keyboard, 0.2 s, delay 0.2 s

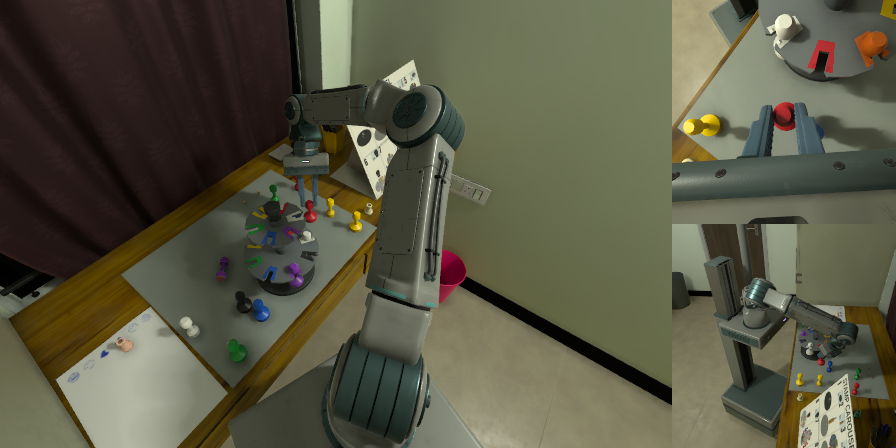R -70 571 579, 4 87 -49, -100 1 -6, 20. Base. Camera 697, 0 75 66, 100 0 0

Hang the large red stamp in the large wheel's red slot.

> a13 f4 s1 e6 x5
